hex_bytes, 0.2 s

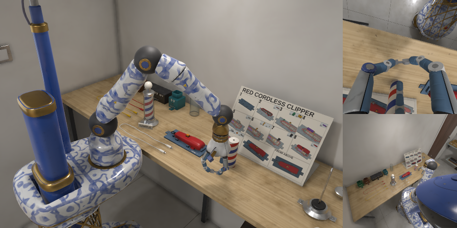R 192 798 905, 1 100 0, -52 1 86, 57, tips 0 -20 147, 28 16 147, -50 29 147. Base. Camera 872, 1 52 86, 100 -1 0

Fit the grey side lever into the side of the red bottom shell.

801AA67CD7F08088FBB3B800800800800800800800800800800800800
